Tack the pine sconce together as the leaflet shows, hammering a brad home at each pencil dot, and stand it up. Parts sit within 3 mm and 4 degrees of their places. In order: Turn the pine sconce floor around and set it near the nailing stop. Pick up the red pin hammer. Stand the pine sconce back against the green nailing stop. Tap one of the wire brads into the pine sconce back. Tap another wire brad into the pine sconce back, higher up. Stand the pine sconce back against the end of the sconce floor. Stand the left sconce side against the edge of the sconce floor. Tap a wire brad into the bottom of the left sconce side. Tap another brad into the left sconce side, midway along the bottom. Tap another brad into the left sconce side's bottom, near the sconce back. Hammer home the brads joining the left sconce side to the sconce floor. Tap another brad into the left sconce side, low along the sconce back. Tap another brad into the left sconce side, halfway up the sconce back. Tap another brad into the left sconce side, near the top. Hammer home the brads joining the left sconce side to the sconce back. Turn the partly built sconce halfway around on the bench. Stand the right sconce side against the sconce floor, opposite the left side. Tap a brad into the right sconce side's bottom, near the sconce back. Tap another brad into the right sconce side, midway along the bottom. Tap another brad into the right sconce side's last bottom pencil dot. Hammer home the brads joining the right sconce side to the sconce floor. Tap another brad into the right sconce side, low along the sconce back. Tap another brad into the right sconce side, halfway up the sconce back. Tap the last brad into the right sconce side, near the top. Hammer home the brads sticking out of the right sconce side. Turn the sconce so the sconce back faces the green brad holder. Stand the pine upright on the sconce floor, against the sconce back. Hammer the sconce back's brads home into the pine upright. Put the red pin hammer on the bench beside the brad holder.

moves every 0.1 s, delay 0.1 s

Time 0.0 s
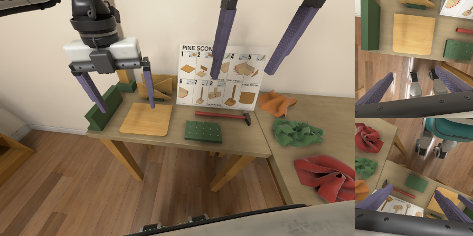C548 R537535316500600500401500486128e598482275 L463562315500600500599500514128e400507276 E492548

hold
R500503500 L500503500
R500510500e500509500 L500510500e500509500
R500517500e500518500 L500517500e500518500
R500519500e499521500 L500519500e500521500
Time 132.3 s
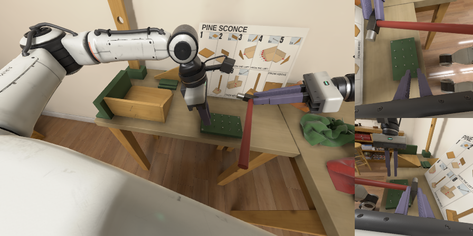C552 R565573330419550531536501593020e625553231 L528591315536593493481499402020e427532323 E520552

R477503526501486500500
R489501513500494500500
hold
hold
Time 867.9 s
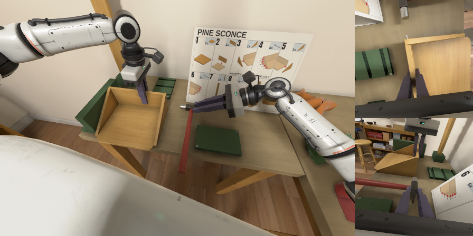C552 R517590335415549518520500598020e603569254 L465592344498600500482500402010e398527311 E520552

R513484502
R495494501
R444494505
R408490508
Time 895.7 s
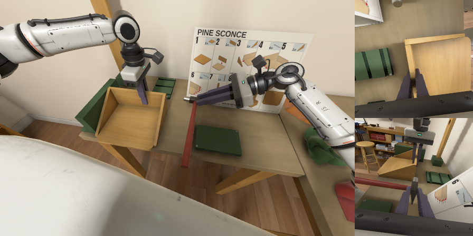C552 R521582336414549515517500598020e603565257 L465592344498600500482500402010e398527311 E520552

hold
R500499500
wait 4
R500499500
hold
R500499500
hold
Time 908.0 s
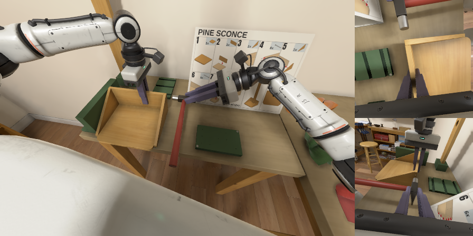C552 R510581337414550511512500599020e597564262 L465592344499600500482500402010e398527311 E520552

hold
R499499500 L498500500
hold
hold
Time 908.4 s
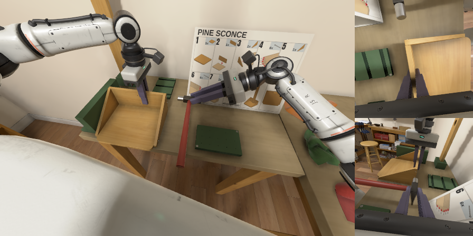C552 R513581336414550511512500599020e599564262 L465592344499600500482500402010e398527311 E520552

hold
R499499500
hold
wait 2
R496513500499501501500
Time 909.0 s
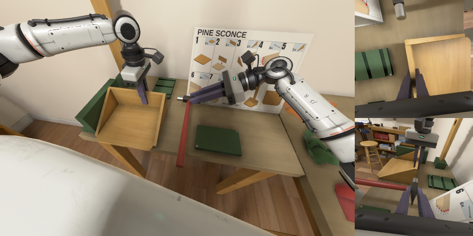C552 R512581337414550511512500599020e598564262 L465592344498600500482500402010e398527311 E520552

R492527499
R491532499499501500500
R492528500499502500500
R495517499
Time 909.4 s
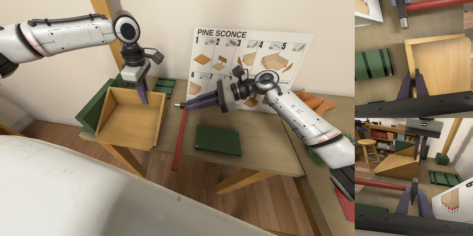C552 R509592337415550512514500599020e597568260 L465592344498600500482500402010e398527311 E520552

hold
hold
hold
hold
R488500501
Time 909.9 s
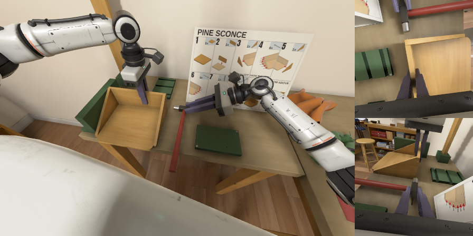C552 R508595336415550513515500599020e596570259 L465592344498600500482500402010e398527311 E520552

R477501502
R478501501
R485499501500500502500
R487499500500500503500
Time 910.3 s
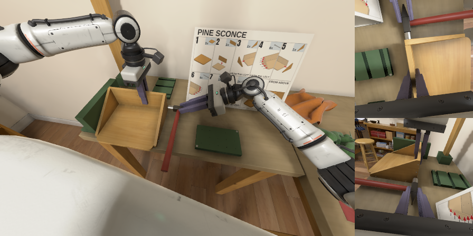C552 R502596337415551513515500599020e593571262 L465592344498600500482500402010e398527311 E520552

R482498500500500504500
R477497500500500504500
R472497500500499504500 L500500500
R471496499
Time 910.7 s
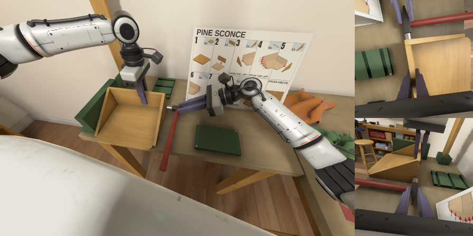C552 R500596338414549514516500599020e591572262 L464592344498600500482500402010e397527310 E520552

hold
R471496499 L500499499
hold
hold
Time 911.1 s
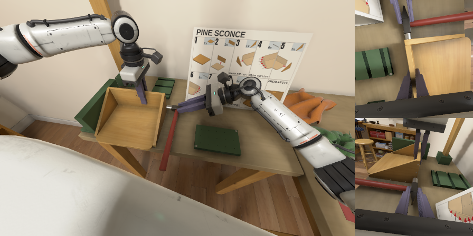C552 R500596338414550513515500599020e591571262 L463592344498600500483500402010e396527310 E520552

R471496499500500505500
hold
R471496499
R472496499 L500500499
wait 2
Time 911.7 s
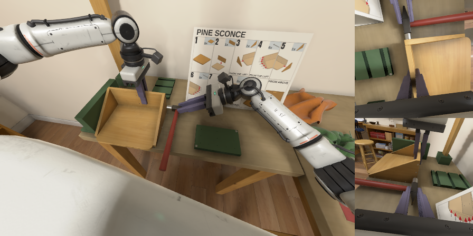C552 R500596338414549513516501599020e591571262 L464592344498600500482500402010e397527311 E520552

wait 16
R474496499
R486497498500499502500
R501497497500499499500
R521497496
R538499496 L498500500
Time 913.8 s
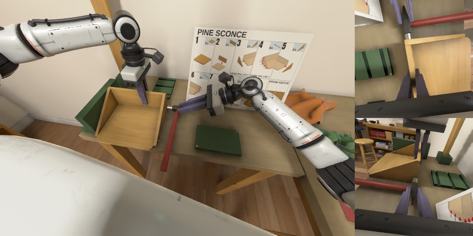C552 R501596337415551513515500599020e593571262 L465592344498600500482500402010e398527311 E520552

R530499497 L499500500
R510499499
hold
R500499500
